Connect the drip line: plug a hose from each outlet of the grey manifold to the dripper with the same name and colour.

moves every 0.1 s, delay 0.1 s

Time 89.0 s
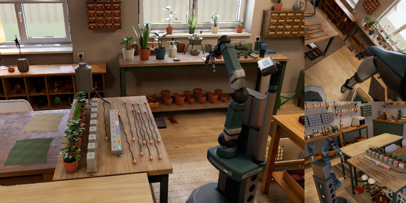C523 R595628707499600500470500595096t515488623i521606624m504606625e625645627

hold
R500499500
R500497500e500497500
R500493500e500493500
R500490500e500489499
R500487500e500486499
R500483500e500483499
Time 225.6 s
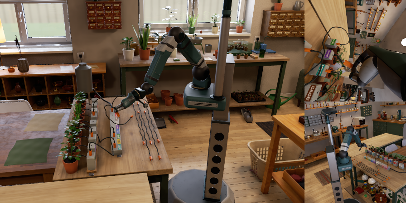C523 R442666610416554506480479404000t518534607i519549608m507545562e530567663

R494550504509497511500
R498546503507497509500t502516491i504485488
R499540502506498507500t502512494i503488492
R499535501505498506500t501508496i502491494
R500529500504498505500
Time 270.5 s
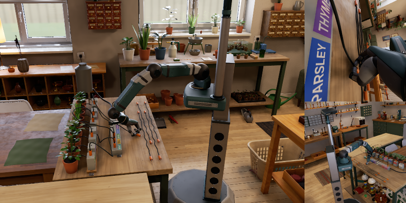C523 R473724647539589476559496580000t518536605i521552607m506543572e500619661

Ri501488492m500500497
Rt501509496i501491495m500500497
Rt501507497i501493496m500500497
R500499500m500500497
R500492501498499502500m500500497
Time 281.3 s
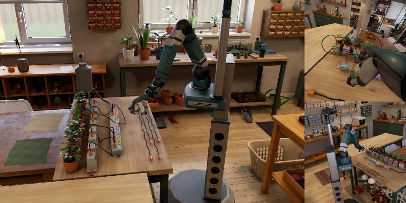C523 R478674615497586450400494495018t517524606i517570607m506544575e543555672

R531506438505481500500
R530513440504482501500
R525530451503486501500
R517547465503490500500
R510557479502494500500
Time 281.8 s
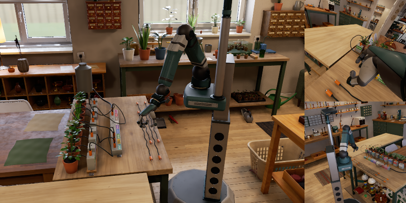C523 R492683588510591459406495466018t517524606i517570607m506544575e544561658

R505558490
R503553496
R502547499500499500500
R501539499
R500532499
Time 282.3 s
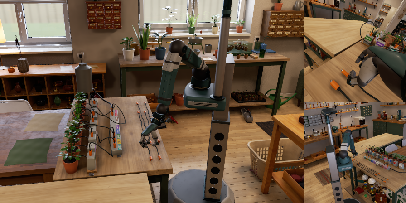C523 R494710584512591461408496461018t517524606i517570607m506544575e533580642

R500525500
R500518500
R500510501
R500504501
hold
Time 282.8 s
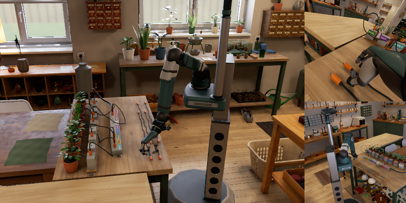C523 R495720584512591461408496461018t517524606i517570607m506544575e529590637

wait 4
R500499501
hold
hold
R501508500500499500500t500502500i500498500
R501515499t500504500i500496501
R501514499t500504500i500496501
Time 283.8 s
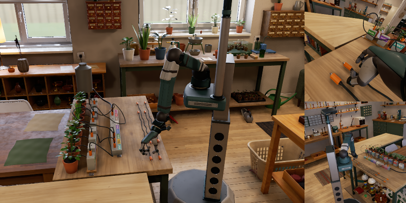C523 R495721584512591461408495461017t517524606i517569607m506544575e529591637

R501508500t500504500i500495500
Ri501495500
Rt500502500i501495500
R499501500t500497500i501495500
Ri500495500
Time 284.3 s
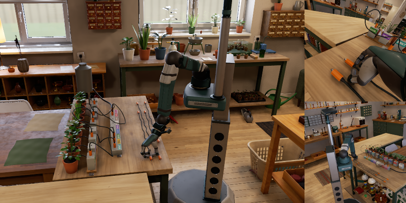C523 R495725584512591461408495461009t518529606i518562608m506544575e528594635

Ri500495500
Ri500495500
Ri501495500
Ri501495500
Rt500503500i501496498m500500499
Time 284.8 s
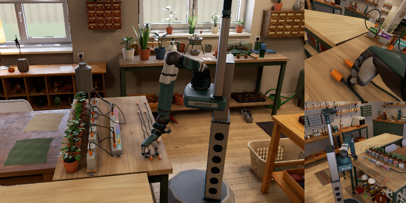C523 R495725584512591461408495461007t518527606i519555608m506544575e528594635

Rt500510497i501492494m500500497
Rt501516494i503487490
Rt501517493i503487491m500500497
Rt502515493i503486492m500500497
Rt502515493i503485491m500500497
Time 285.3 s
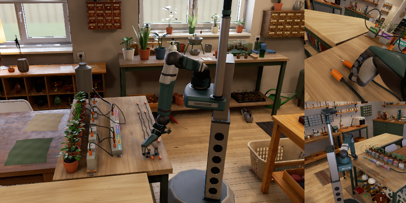C523 R495725584512592461408495461000t518534605i520550606m507544572e528594635

R500498500500499501500t502515492i503484490m500500497
R499492500501498502500t502516491i504484488m500500497
R498483500501496504500t502517490i504483487m500500497
R498472500502494507500
R497461499503491509500m500500497
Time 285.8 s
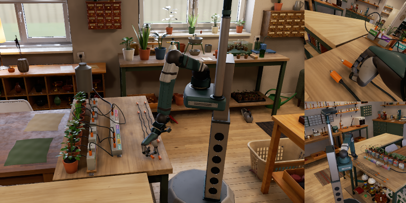C523 R494720584509592463410492457000t517535606i519549608m507544566e529589638

R496450499504489512500t502514492i503486490m500500497
R495443499505488514500t501510495i502490493
R493439499506487516500t501508496i502491494m500501498
R490439499506487517500
R482441498507487519500
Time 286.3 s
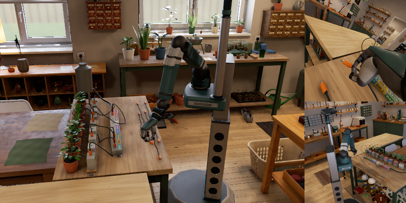C523 R491696584495595471423477440000t517534607i520550608m507544563e537572647

R472446498508488520500
R462452498509490521500
R456458498509491521500t501510495i502490493
R452462498510492521500t502511494i503488492
R451463498511492522500t502513492i503487490
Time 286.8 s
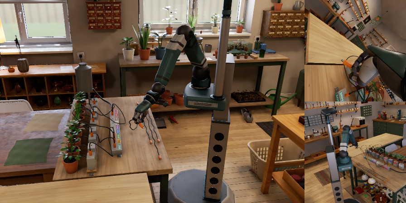C523 R472666583462590482451463421000t517534607i519549608m507545562e542561659

R450468499512492523500t502515492i503486489
R448475499513492524500t502516491i504484488
R447485499514493525500t502518489i504483486
R447494498514493526500
R448501498515494526500
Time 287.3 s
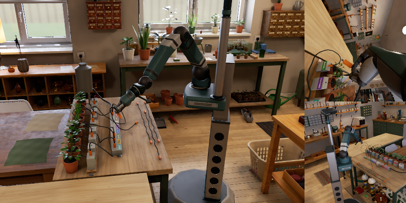C523 R446652582432573492475467409000t517534607i519549608m507545562e537564659

R449505499516495525500
R450510499517496525500
R452516499516496524500
R461530499513498520500
R473544500510498514500
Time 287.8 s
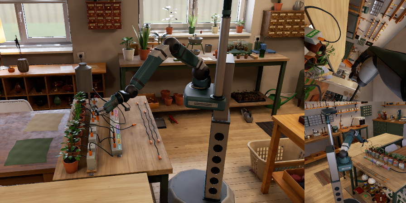C523 R419654582407537501495489401000t517535607i519549608m507545562e523580653

R486550500506499509500
R494548500503499505500
R499541500t502516491i504485488
R500536500501500501500t502512493i503488491
R500530500501500501500t501509496i502491494
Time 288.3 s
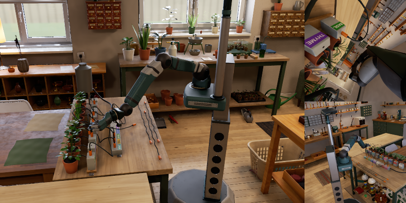C523 R410677581402522502497499400000t517535607i519549608m507545562e513601647

R500525500
R500518500500500501500
R500513500t501509495
R500507500
hold
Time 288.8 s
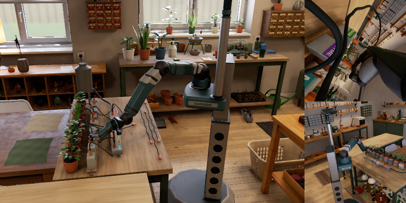C523 R410689581402520502498500400000t518534607i519549608m507545562e511611646

hold
R501500500
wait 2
R501500500502500500500
R502501499503499499500
R503501499503499498500
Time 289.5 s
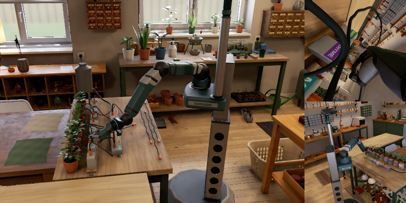C523 R410689581402520502498501400000t518534607i519549608m507545562e511611645

R503501499503499498500
hold
R500501500
R500503500
R500504501
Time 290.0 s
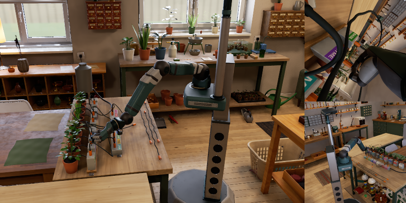C523 R411690581403522502499505400000t518534607i519549608m507545562e511610645

R500504501
R500504501
R500504500t501510495i502490493
R500504500t502512494i503489492
Rt502513493i503487490
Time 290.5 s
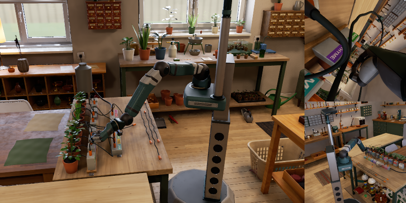C523 R411691581402522502499504400000t517534607i519549608m507545562e511611645

Rt502515492i503486489
Rt502517490i504485487
R501507501t502516491i504485488
R502511501t502515492i503486489
R502514501t502514492
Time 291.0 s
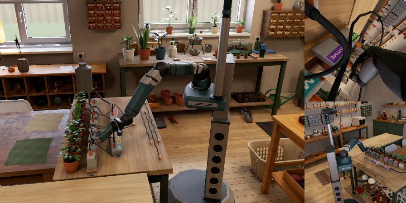C523 R411692581402522502499504400000t517535607i519549608m507545562e511612645

R502516501i503487490
R501517502t502513493
R501518502i503487490
R501518502
Rt504512494
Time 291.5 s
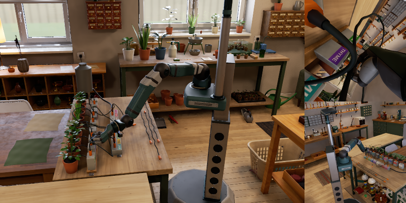C523 R412693581402521502499503400000t515535606i519550609m507545562e511614645

hold
hold
hold
R500504501
R500495500t503509496i502491493m500500502
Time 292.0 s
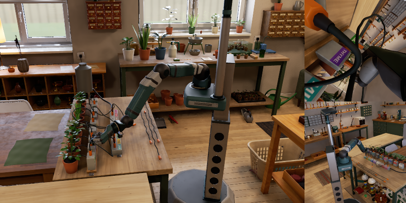C523 R411694581402521502499503400000t515535606i519550609m507545562e510614645

R504493500t503500499i500504497m500497504
R511492501500499500500t501492500i498517499m500499506
R519489501500498500500t500489501i498519500m500498508
R521486500i498515501m499500506
R513476500500499500500t500495500m499501506
